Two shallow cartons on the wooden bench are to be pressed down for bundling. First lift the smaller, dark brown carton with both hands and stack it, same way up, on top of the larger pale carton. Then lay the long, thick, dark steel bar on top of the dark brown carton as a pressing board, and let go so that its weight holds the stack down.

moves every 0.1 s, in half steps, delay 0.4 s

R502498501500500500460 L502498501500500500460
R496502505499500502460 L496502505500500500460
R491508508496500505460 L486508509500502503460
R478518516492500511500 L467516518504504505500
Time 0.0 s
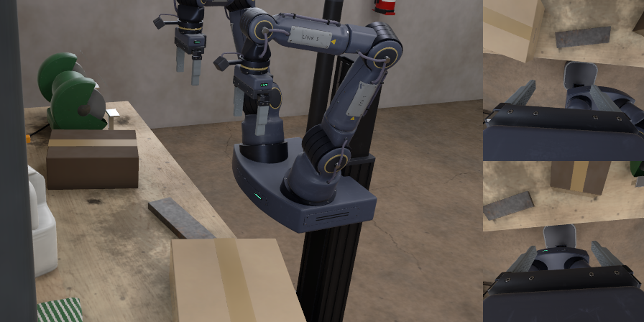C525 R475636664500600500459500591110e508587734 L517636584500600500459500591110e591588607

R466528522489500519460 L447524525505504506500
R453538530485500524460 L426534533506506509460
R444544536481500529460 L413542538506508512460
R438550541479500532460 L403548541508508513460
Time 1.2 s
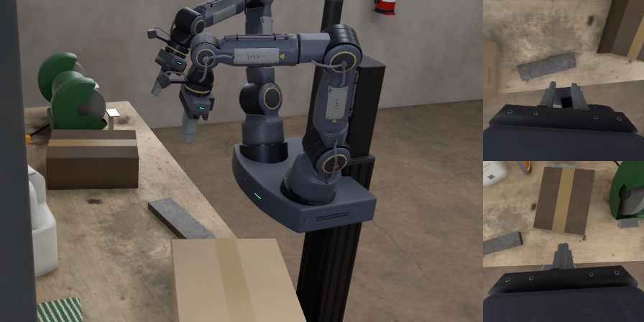C525 R450656678459587474457506590000e523588751 L478655600484598512471484594028e567590599

R464528526486500522500 L439528525503506512500
R474518518491502516500 L457518518503504510500
R481518513492500511500 L462516514502502507500
R479520512492498511500 L462518514502502507500
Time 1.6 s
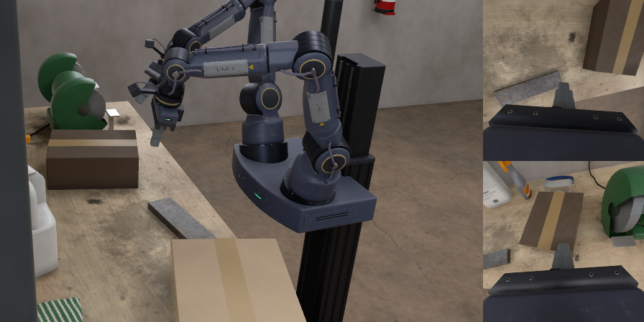C525 R436666686441571462454509589000e526588752 L457665609477596518478477595000e550594596

R467528521489500519500 L447528521503504510500
R454544528484502528500e425510480 L428542534504508511500
R451558526482502531500e391522477 L416558543505508514500
R457568518481500533500 L418568547505508516500
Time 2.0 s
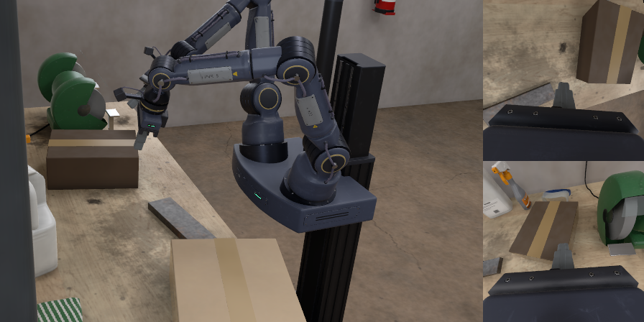C525 R431670689434563458454511588000e523588750 L449669613472594520482474595000e541598596

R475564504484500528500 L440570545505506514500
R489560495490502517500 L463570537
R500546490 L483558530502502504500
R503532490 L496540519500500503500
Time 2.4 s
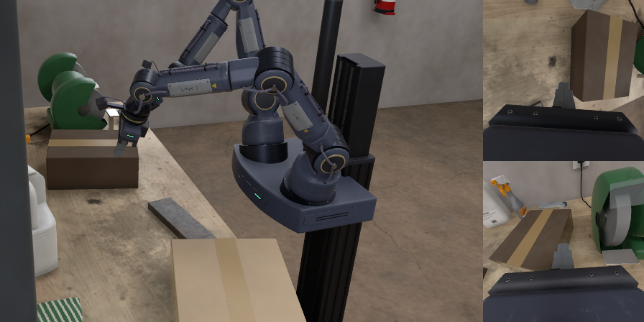C525 R422681694424544451451512586000e508590746 L432679620466591525489470595000e530605596

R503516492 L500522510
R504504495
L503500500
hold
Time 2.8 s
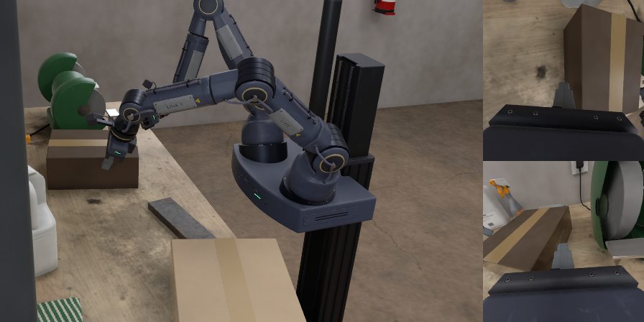C525 R419693693420532449450512586000e486599742 L425693627463589528493468594000e520613598

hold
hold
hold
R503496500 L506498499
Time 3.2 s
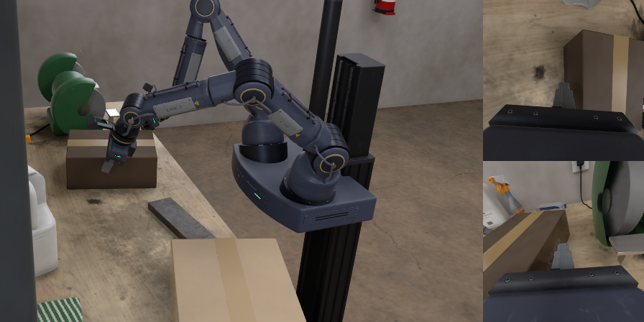C525 R419694693420532449450512586000e484601741 L425695628462588527493468594000e519614598

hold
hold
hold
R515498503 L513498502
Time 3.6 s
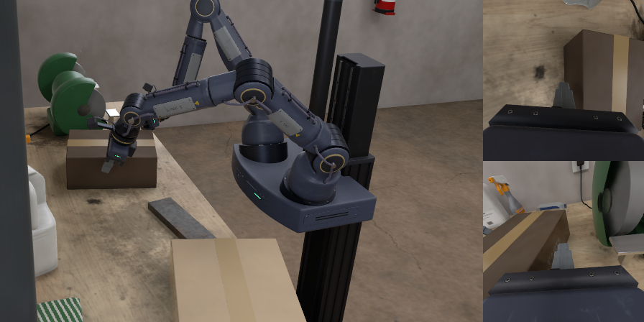C525 R419694693420532449450512586000e484601741 L425695628462588527493468594000e519614598

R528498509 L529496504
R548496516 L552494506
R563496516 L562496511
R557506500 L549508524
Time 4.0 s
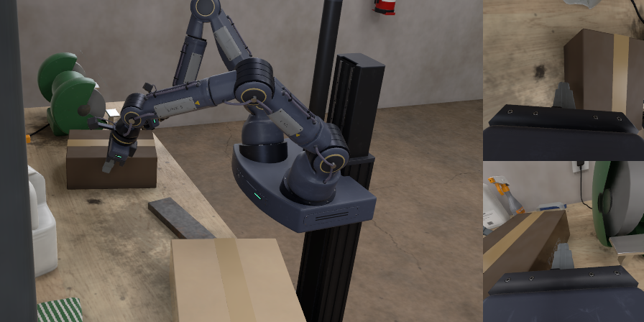C525 R419694693420532449450512586000e484601741 L425695628462588527493468594000e519613598

R535518479 L524520535
R516520467 L506520536
R511510468 L499510532
R509500474 L499500524
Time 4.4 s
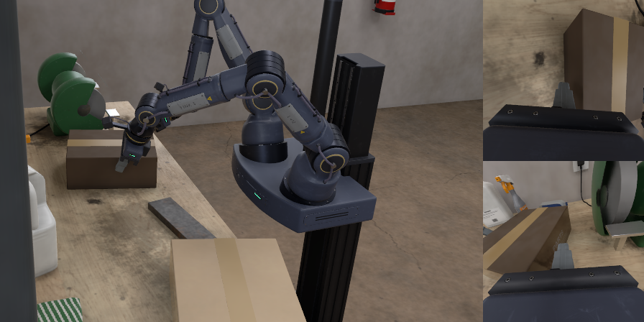C525 R430694695420532449450512586000e487599743 L435694630462588527493468594000e525608597

R507496480 L499496522
R507488480 L499488522
R506478482 L500478520
R505462484 L501460518
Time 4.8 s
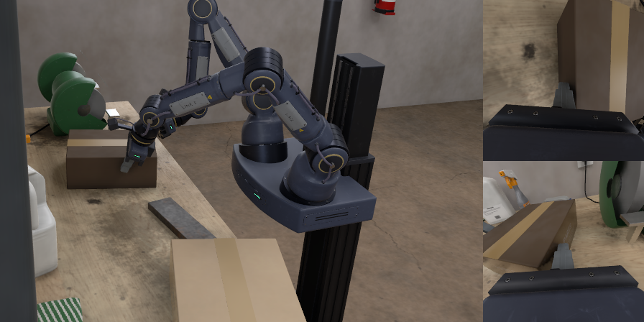C525 R433697690420532450451512586000e482602739 L436698636462589527492468595000e524607600

R505450484 L503450520
R505454484 L503454520
R505466484 L503466520
hold
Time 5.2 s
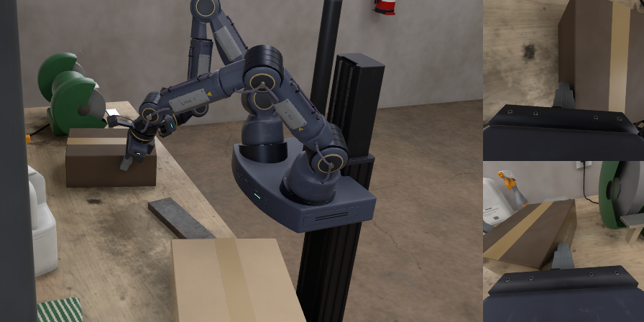C525 R433695689419533452452512587000e484601738 L436696636462589525491470595000e524606602

R502488484 L500488520
hold
hold
R505494484
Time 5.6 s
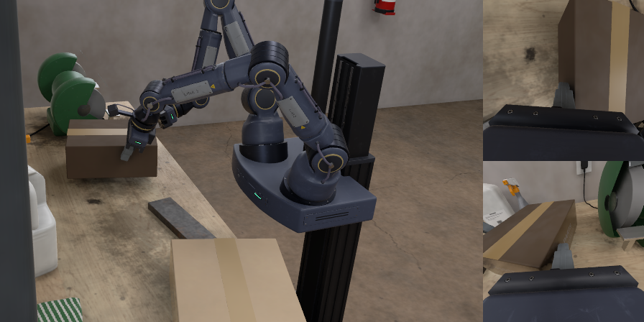C525 R433688689419534452453512587000e493595741 L436688636462589525491470595000e527604602

R507494480 L504494515
R510492473 L508492509
R516488462498492503500 L517488497
R522482449498490503500 L526484485506500502500
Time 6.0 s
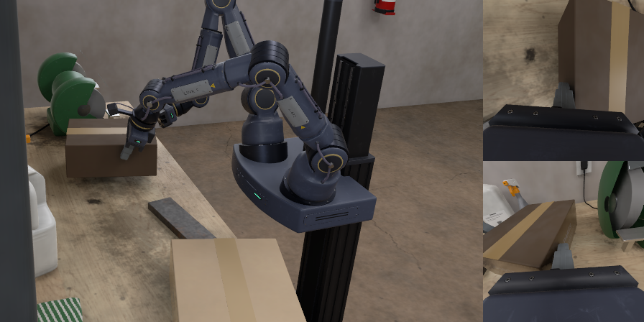C525 R433687689419534452453512587000e495594741 L436688637462589525491470595000e527604603

R526478435498484503500 L540480470506494502500
R529474420498478503500 L555474459503486502500
R530470408498472503500 L568470448503480502500
R533468400499468502500 L574468443504476501500
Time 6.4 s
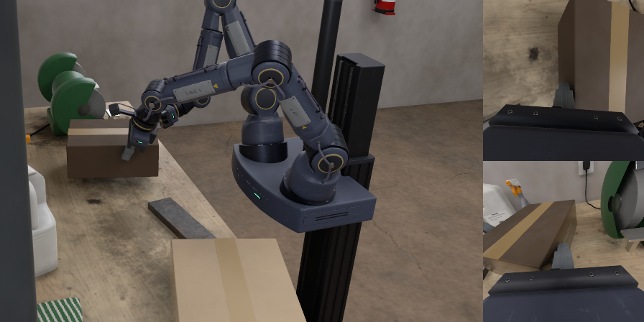C525 R435687686420533451452512587000e495594740 L438687634462589525491470595000e529603601

R535466392499466502500 L576468437506474502500
R537466388498466503500 L577468435504474501500
R538466384498466503500 L577468435504474501500
R540466385499468502500 L576468437503474502500
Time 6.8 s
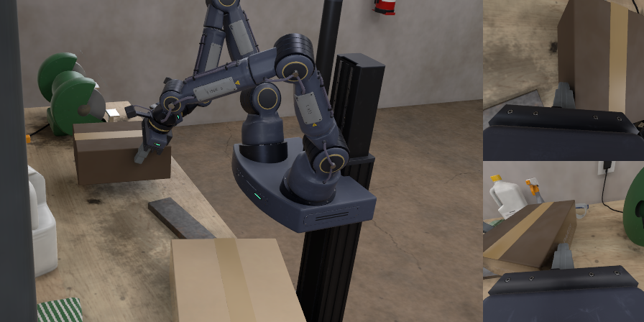C525 R440683673426533441441512580000e497593738 L449683621459589519479470593000e541597598

R541464381499466502500 L577466435503472502500
R543464380498466503500 L575466436503472502500
R544464376498466503500 L573468435503470502500
R544468376498466503500 L570472435503472502500
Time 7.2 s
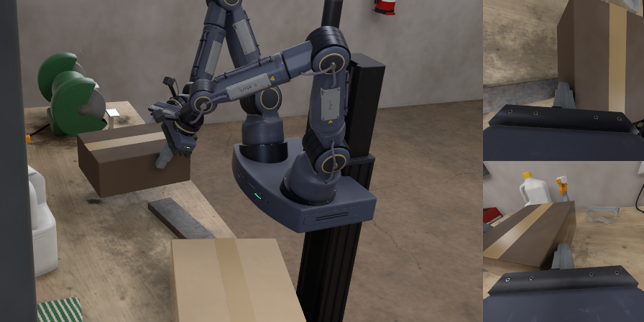C525 R445677653439534428427511567000e497592735 L465677604456589511461470587000e560591598

R546470373498466503500 L569472434503472502500
R548474374498466503500 L566474434502472504500
R550478378499468502500 L563480437502472504500
R551482376497468500500 L561484438502472504500
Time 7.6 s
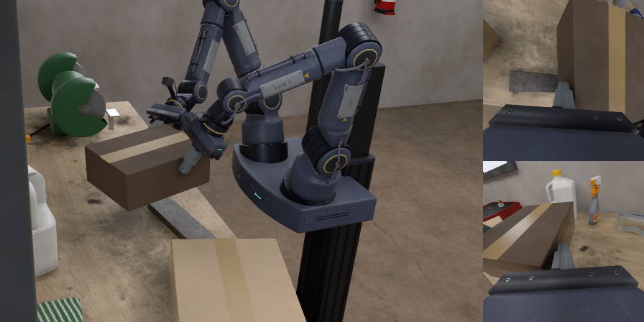C525 R451671631454534418415510552000e495592729 L482671588454589501442469576000e577588601

R551484376496468502500 L558486438502474504500
R553486378496468502500 L555488439502476504500
R553488380496470502500 L552492439500476503500
R556492380497470500500 L551494438500474503500
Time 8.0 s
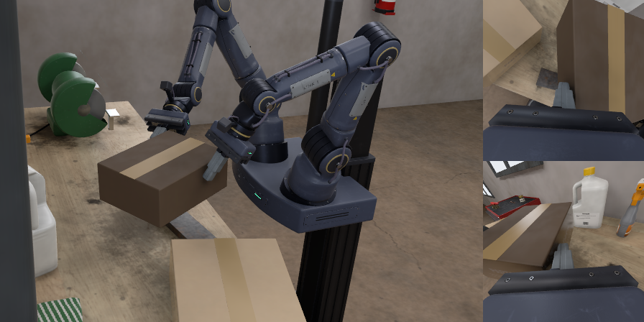C525 R458667608470535411407509535000e489595719 L497668572455589491428469562000e589588606

R558494381497470500500 L547494440502474504500
R558492384497470500500 L543494442502476504500
R559492382496470502500 L543494442499476504500
R560492385496470502500 L540494442499476504500
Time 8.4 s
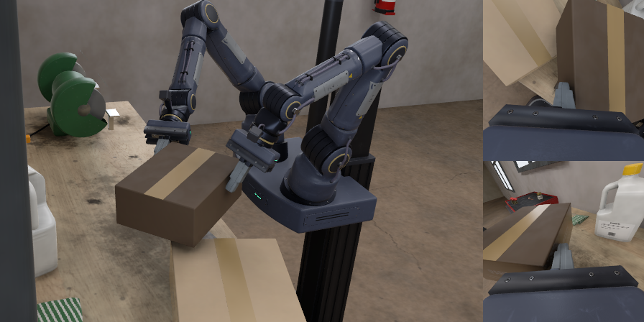C525 R464666584486534407402508518000e481603707 L510667557458589482417470546000e595588610

R559492389496472499500 L537494443499476504500
R559494392496472499500 L533494445501476506500
R561498393496474499500 L534496440501480506500
R563502405498480499500 L531498438499488504500
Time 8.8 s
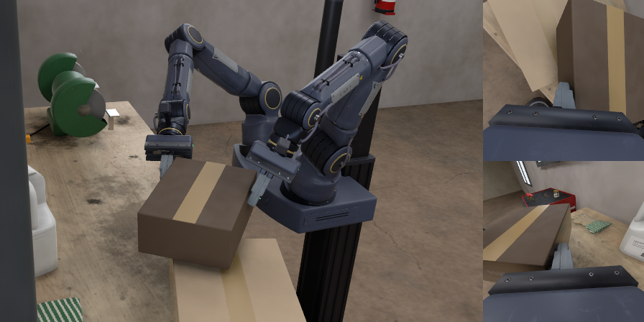C525 R472666561502535406400507500000e471619693 L522667543462589475409470529000e595588611

R564506416 L531502438499494504500
R563510432 L526506445
R556514447 L519510454
R546516464 L507514470499502504500
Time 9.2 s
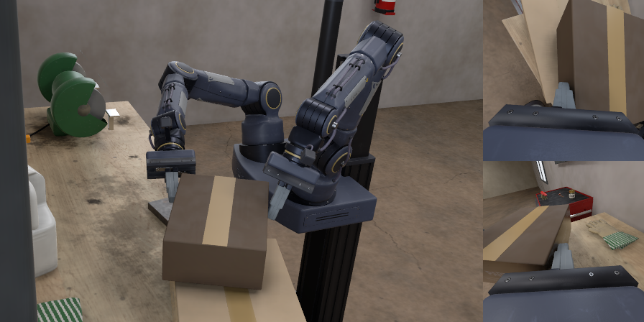C525 R479666539516534407401507485000e469642675 L531667529467589469406469514000e592587610

R534520480498494499500 L498516486
R529518491 L491514498
R527514497 L488510503
L488504506
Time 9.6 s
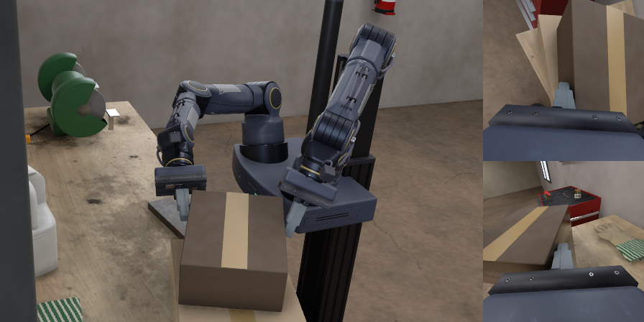C525 R486668526518534408402507483000e480650660 L539670517467589468405469511000e587588605

hold
hold
R514498501 L497498508
R503496502 L507496508
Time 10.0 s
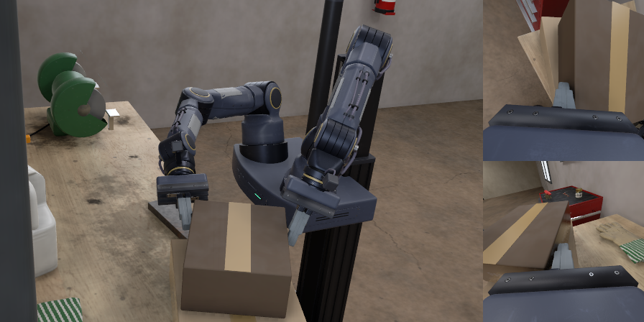C525 R487672524518533407402507483000e482654657 L540673516467589467405469511000e584588602

R489484512 L517482510
R476468522 L526462512
R478450536 L522440514
R491442543 L509430514
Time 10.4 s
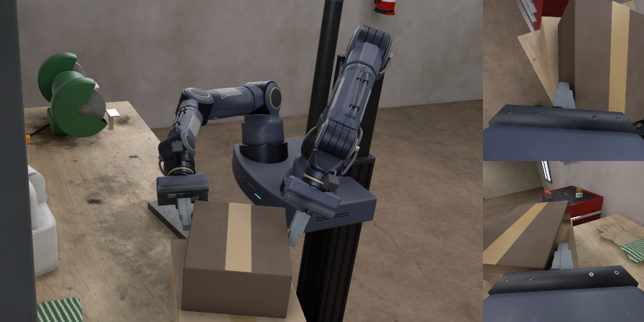C525 R487672524519533408402507482000e483654657 L540673516467589467406469511000e585588602

R497450538 L501440513
R499468524 L500462510
R501484513 L501480506
L500492503
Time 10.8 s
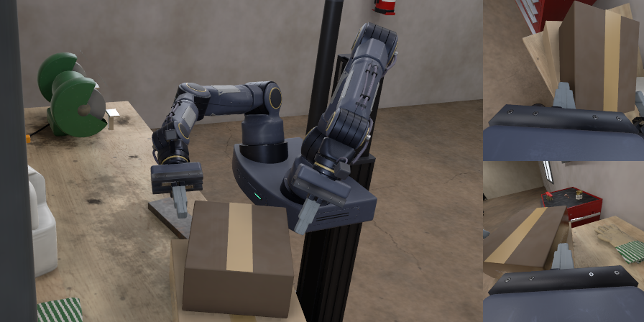C525 R484665528521533408402507481000e480651660 L544664518466588468406468512000e588588606

hold
hold
R502498504
hold
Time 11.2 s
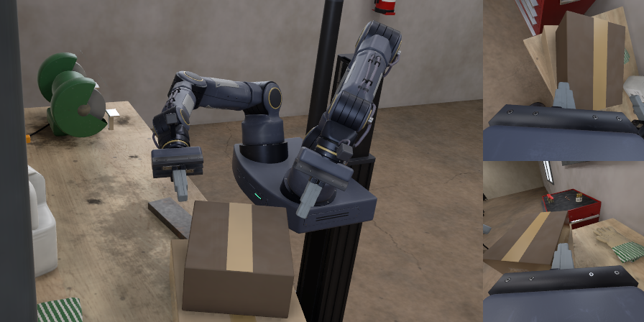C525 R484659532520534408402507481000e476645665 L544657519466588468406468512000e591587610

L501498506
L500498507
hold
hold
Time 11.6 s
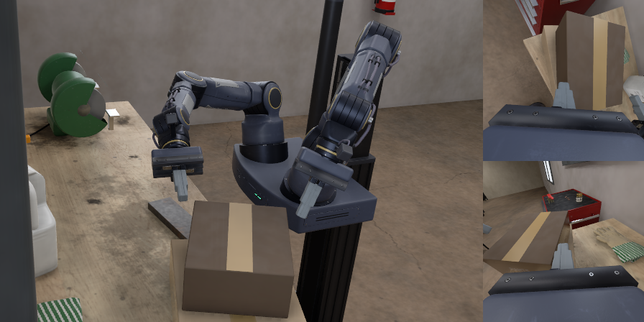C525 R484659532521534408402507481000e476645665 L544657519466588468406468512000e591587609

hold
R498498513 L493492510
R495498526500500497500 L484486518
R492498538503504485500 L477478528501496498500
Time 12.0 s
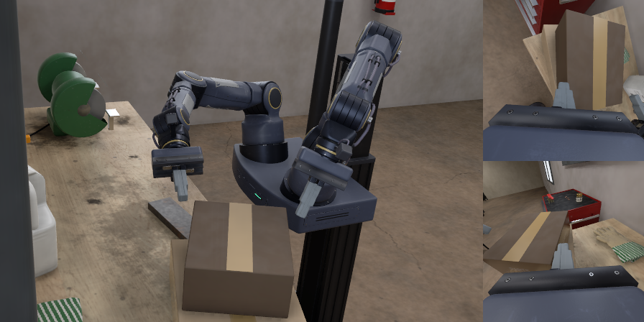C525 R484659533521534408402507481000e476645665 L544657520466588468406468512000e591587610

R491500546511508471500e474486535 L472476534501492496500
R490498554515512459500 L465474541502488494500
R490498564520514450500 L458472546505486494500
R487500572521516444500 L452470552505486494500
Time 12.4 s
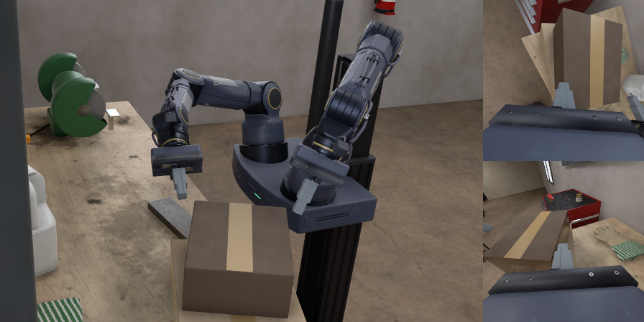C525 R483659536521533408402509481000e474644667 L542656521466588468406468512000e592587611

R485502574523518442540 L450474555503486492540
R485504574524518443540 L449478556503484492540
R487508575524518443540 L447484558503484492540
R487512572524520443540 L447492558503484492540
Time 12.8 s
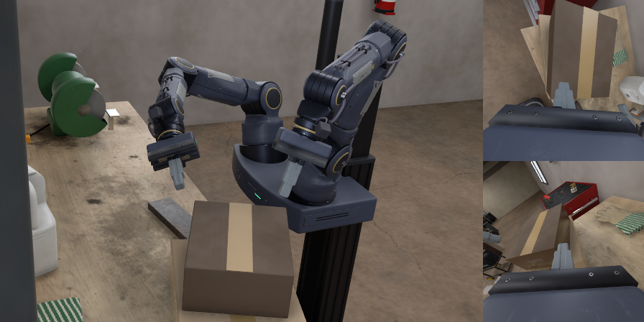C525 R481659547523537410409541493000e468639677 L534650530473591468404472503000e595587613

R485514574527520443540 L446500560503484492540
R485518574527520443540 L447514558502482491540
R488522571529522444540 L453526554502482491540
R487528568527522446540e489494549 L457540548502484491540
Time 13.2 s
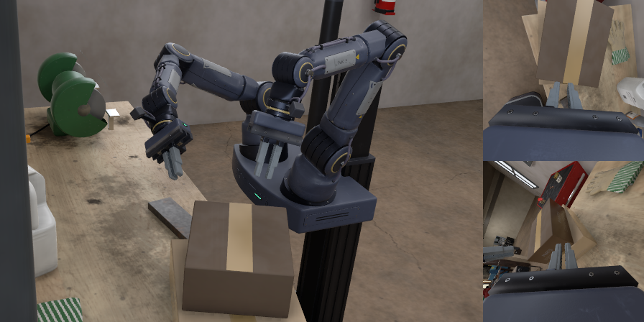C525 R477661562527541413434573514013e463633690 L523647541482593467403478491022e594588611

R489530566527522446538e489498549 L462552544503484492529
R487536568530524445500e491498546 L466562540500484493500
R490536564531524448500e496494539 L472564534500484493500
R489540562530524450500e497496535 L477568531500484493500
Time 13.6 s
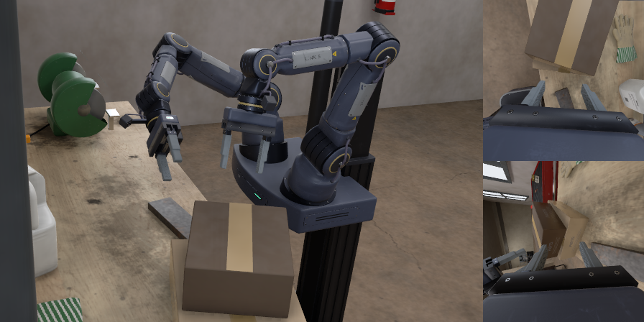C525 R474665576532546417472588538071e461628702 L512651552492594466404484479080e589588606

R488542561530524450500 L480570527500484493500
R488544561531524448500 L480572527499484492500
R490546557532526449500 L481572526499484492500
R491548556534526450500 L482572524498484493500
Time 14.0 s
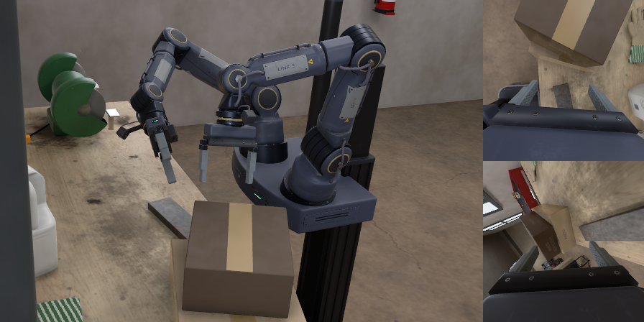C525 R472673590536550421514581557102e460627711 L506664560501594467406490467101e580589601

R493552554534528450500 L485574521498482493500e433524470
R492554548534526453500 L486572519498484493500
R495558544534526453500 L490574517498484493500
R497556530531524458500 L493566512498486493500
